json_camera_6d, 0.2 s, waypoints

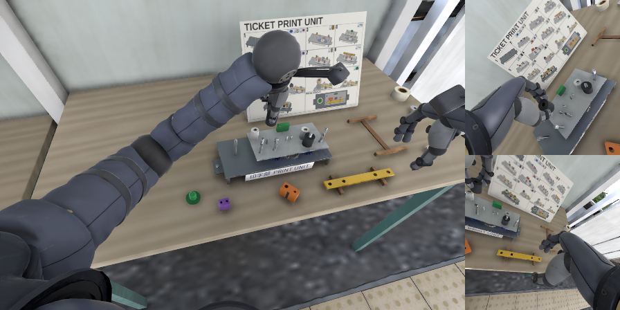R 340 -11 432, -1 64 77, 14 -76 63, 54, tips 15 12 124, 24 81 125, 6 81 125, -10 40 66, -21 39 59. L 100 -102 553, 0 63 78, -19 76 -62, 20, tips 15 -30 124, 24 -64 125, 6 -65 125, -10 -42 56, -22 -42 51. Base. Head 18 50. Camera 1378, 1 -63 -77
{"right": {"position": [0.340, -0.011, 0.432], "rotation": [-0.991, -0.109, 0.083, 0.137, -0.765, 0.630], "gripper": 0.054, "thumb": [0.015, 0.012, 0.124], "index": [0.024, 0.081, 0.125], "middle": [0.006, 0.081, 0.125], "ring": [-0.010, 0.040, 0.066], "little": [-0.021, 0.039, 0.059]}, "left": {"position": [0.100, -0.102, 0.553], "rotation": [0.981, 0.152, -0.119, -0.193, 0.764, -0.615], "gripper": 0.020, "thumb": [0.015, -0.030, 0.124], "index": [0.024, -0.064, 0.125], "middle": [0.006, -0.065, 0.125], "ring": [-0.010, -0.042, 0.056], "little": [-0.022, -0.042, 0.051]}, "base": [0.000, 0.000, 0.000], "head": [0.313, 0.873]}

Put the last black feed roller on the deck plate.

{"right": {"position": [0.340, -0.011, 0.432], "rotation": [-0.991, -0.109, 0.084, 0.137, -0.764, 0.630], "gripper": 0.054, "thumb": [0.015, 0.012, 0.124], "index": [0.024, 0.081, 0.125], "middle": [0.006, 0.081, 0.125], "ring": [-0.010, 0.040, 0.065], "little": [-0.021, 0.039, 0.060]}, "left": {"position": [0.113, -0.076, 0.551], "rotation": [0.981, 0.154, -0.121, -0.195, 0.762, -0.617], "gripper": 0.005, "thumb": [0.017, -0.047, 0.120], "index": [0.023, -0.054, 0.123], "middle": [0.005, -0.058, 0.122], "ring": [-0.011, -0.042, 0.056], "little": [-0.021, -0.041, 0.052]}, "base": [0.000, 0.000, 0.000], "head": [0.312, 0.873]}
